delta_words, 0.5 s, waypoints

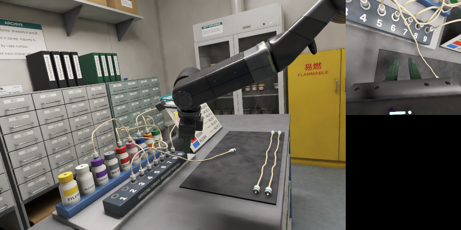R 17 234 646, -12 92 36, 20 -34 92, 23. Base. Camera 356, -2 19 98, 99 13 0

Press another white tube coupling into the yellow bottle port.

R right 86 down 14 away 79 tipnear 5 ccw 14 tipright 32 B500500500
